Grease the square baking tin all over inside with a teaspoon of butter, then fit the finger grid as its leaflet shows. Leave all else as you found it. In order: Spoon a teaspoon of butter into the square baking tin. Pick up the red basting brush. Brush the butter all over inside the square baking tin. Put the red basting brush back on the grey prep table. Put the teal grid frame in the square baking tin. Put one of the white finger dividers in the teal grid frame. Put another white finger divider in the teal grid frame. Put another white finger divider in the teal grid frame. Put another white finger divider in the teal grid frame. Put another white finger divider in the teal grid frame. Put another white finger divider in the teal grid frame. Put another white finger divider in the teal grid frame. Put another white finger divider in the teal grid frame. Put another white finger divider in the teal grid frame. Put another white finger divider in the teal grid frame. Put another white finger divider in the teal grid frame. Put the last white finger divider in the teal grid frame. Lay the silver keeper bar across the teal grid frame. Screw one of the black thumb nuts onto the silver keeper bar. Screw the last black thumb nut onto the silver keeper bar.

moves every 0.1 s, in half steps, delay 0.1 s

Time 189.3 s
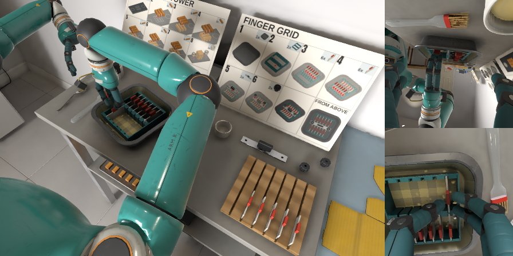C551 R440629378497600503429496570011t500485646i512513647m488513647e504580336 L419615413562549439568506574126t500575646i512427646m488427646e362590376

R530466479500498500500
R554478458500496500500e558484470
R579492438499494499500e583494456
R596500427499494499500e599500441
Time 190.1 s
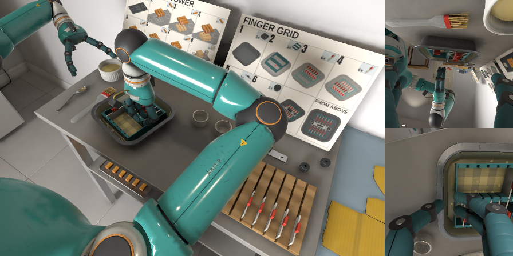C551 R471623355497600503424496565013t500485646i512515647m488515647e533577317 L419615413562549439568506574126t500575646i512427646m488427646e362591376

R603504419496494499500
R602504421496492499500e565498376
R600504422497492497500e551490367
R600502422499494499500
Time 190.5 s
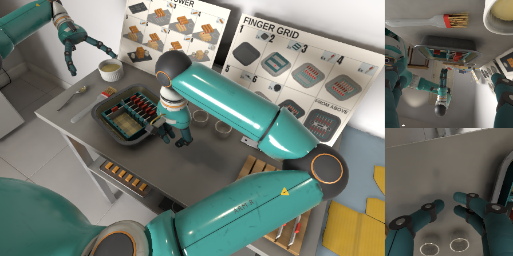C551 R493624337498600502421497561013t500485646i512515647m488515647e550578292 L419615413562549439568506574126t500575646i512427646m488427646e362590376

R603502422499494499500
R603504422497494497500
R602504421497494497500
R600502422499494499500
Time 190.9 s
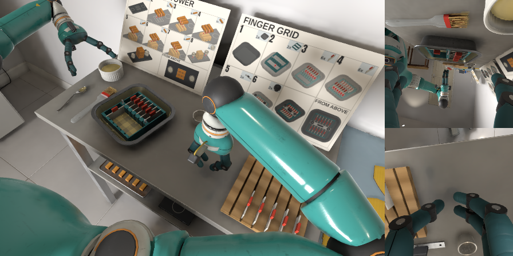C551 R516625319499600501418499557013t500485646i512515647m488515647e555576259 L419615413562549439568506574126t500575646i512427646m488427646e362590376

R596502427500494497500e465488377
R589502434500494497500e463494401
R566502451499494499500e472498435
R541502467
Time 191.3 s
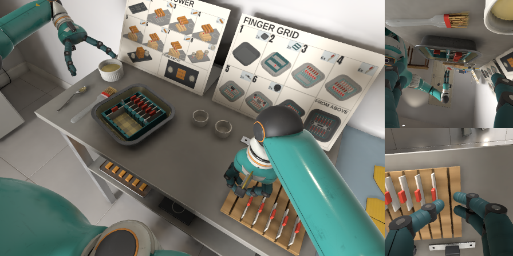C551 R536625304499600501416499554013t500485646i512515647m488515647e548573232 L419615413562549439568506574126t500575646i512427646m488427646e362590376

R520502486
R507500496
hold
hold
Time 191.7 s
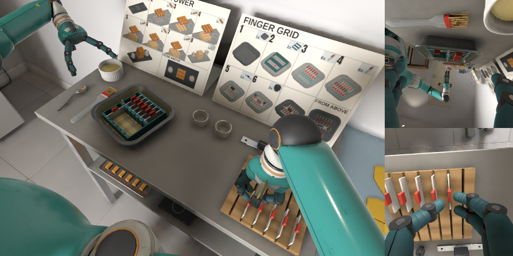C551 R540625301500600500415500553013t500485646i512515647m488515647e545573226 L419615413562549439568506574126t500575646i512427646m488427646e362590376

R497516503
R496532504500498500500
R497534503
R500528500t500504500i500495500m500495500
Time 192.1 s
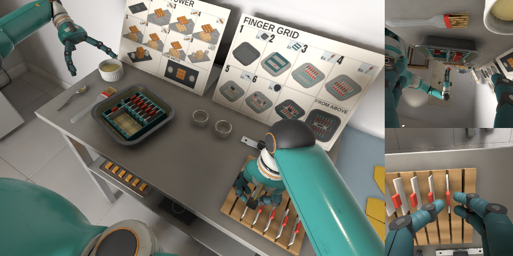C551 R539630301500600500415500552013t500485646i512515647m488515647e545572227 L419615413562549439568506574126t500575646i512427646m488427646e362590376

R501518499t500505500i500494500m500494500
R501508499t500505500m500494500
Rt500505500i500494500m500494500
R501498499t500501500i500494500m500494500
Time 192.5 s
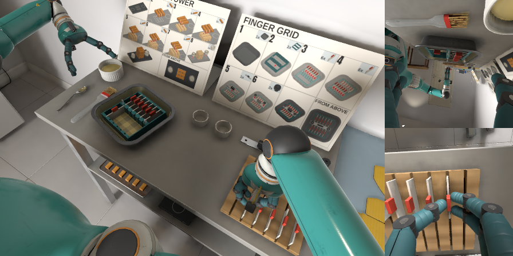C551 R539633301500600500415500552004t500489646i512510647m488510647e545572227 L419615413562549439568506574126t500575646i512427646m488427646e362590376

Rt500503498i500497498m500497498
Rt500508496i500495497m500494497
Rt500513494i500493496m500493496
hold
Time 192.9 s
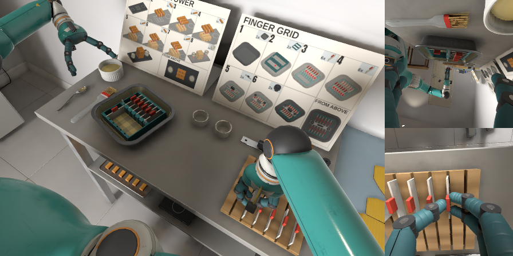C551 R540633301500600500415500552002t500489645i512508647m488508647e545572226 L419615413562549439568506574126t500575646i512427646m488427646e362590376

R500496500i500492497m500492496
R500478500
R496460504
R473454516
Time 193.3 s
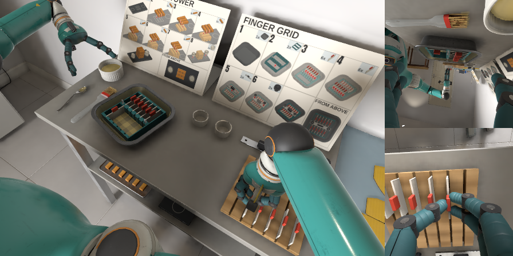C551 R540629301500600500415500552001t500490645i512508647m488508647e545572226 L419615413562549439568506574126t500575646i512427646m488427646e362590376

R445456532
R417460549
R400464561
R394474569500502500500
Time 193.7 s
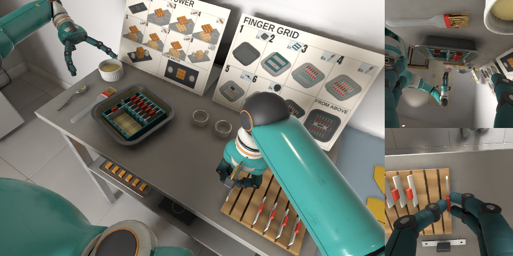C551 R523619311500600500415500552001t500490645i512508647m488508647e552573244 L419615413562549439568506573126t500575646i512427646m488427646e362590376

R394484575503504500500
R394492581504508499500e504508660
R395498582504510499500
R395500582506510500500
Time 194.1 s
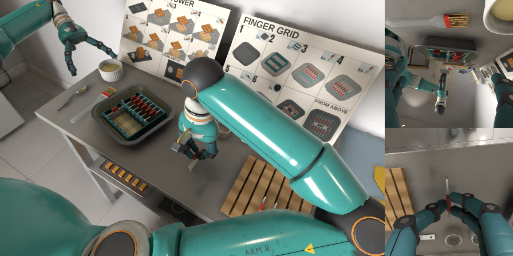C551 R502617327502600502417500555001t500490645i512508647m488508647e554575270 L419615413562549439568506573126t500575646i512427646m488427646e362590376

R395504582504510501500
R395502582506510500500
R395502582506508500500e424494619
R395502582506508500500e415490605
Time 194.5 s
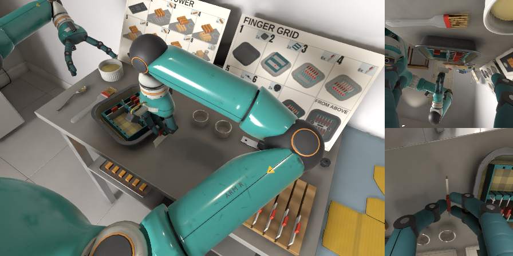C551 R480617345503600505421499562001t500490645i512508647m488508647e543576303 L419615413562549439568506573126t500575646i512427646m488427646e362590376

R395502582507510499500e407494596
R395502582507510499500e402494583
R398502582506508500500e398492571
R409506573506506500500
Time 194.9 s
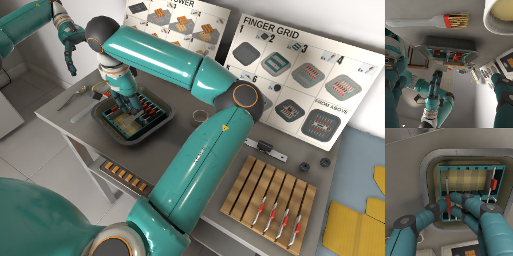C551 R456618363504600508426498567001t500490645i512508647m488508647e523574325 L419615413562549439568506573126t500575646i512427646m488427646e362590376

R426512559506506500500
R459526535
R486532514504502501500
R500524503
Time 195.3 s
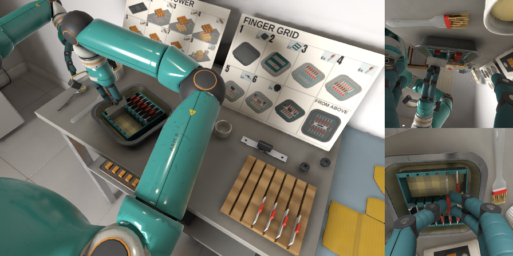C551 R443622374506599511428497570001t500490645i512508647m488508647e506575334 L419615413562549439568506573126t500575646i512427646m488427646e363590376

hold
hold
hold
R500506500499498501500
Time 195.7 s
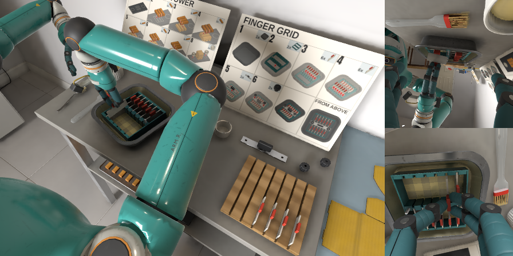C551 R443624374505599512429495570001t500490645i512508647m488508647e507576335 L419615413562549439568506573126t500575646i512427646m488427646e363590376

R499512501496498501500
R499514501
R500512500
R500506497
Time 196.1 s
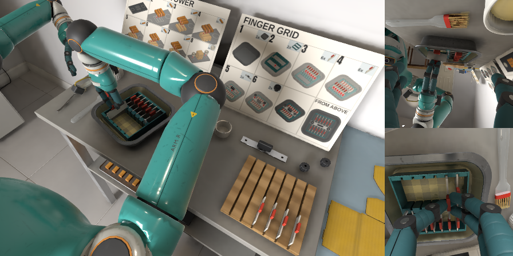C551 R443626374504599510428496569001t500490645i512508647m488508647e507578335 L419615413562549439568506574126t500575646i512427646m488427646e362590376

R499502496
R499502499496500504500
R501504504492500508500
R506508506489500511500
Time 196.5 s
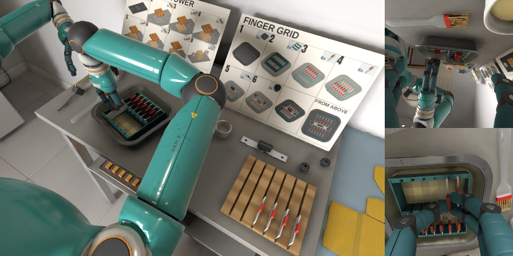C551 R443627374501600507428496569001t500490645i512508647m488508647e507580335 L419615413562549439568506574126t500575646i512427646m488427646e362590376

R507508507489500511500
R506510506493500507500
R501512501
R500510500
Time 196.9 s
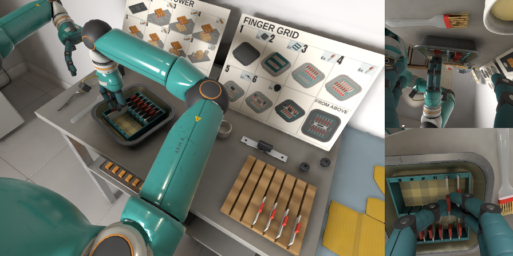C551 R444629374496600501428496570001t500490645i512508647m488508647e509583335 L419615413562549439568506574126t500575646i512427646m488427646e362590376

R500508500
hold
hold
hold
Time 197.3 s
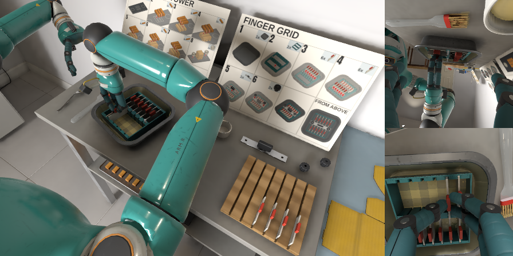C551 R444630374496600501428496570001t500490645i512508647m488508647e509583335 L419615413562549439568506574126t500575646i512427646m488427646e362590376

R500498500t500505498i500496498m500496499
Rt500501500i500499500m500499500
R500496500t500498500i500502500m500502500
Rt500497500i500503500m500503500
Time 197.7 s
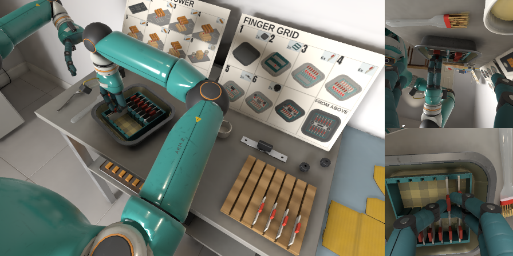C551 R444630374496600501428496570003t500489646i512509647m488510647e509583335 L419615413562549439568506574126t500575646i512427646m488427646e363590376

R500496500t500496499i500504499m500504499
R500494500t500495500i500505500m500505500
R500478500t500497500i500504500
R507464496t500499500i500502500m500502500e500474494
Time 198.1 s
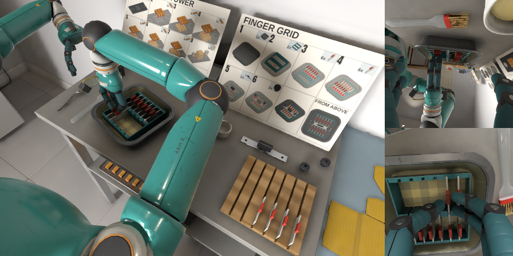C551 R444629374496600501428496570011t500485645i512513647m488513647e509583335 L419615413562549439568506574126t500575646i512427646m488427646e363590376

R531468477499498499500
R558480456499496499500
R582492438500496500500
R599500427500494500500
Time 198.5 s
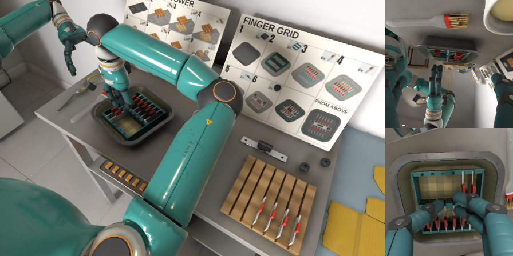C551 R453623368496600501427496568013t500484645i512514647m488515647e515579331 L419615413562549439568506574126t500575646i512427646m488427646e362591376

R606502422499494499500e602502418
R606504419499494499500e591498410
R605504421499492499500e586498397
R605504421497492497500
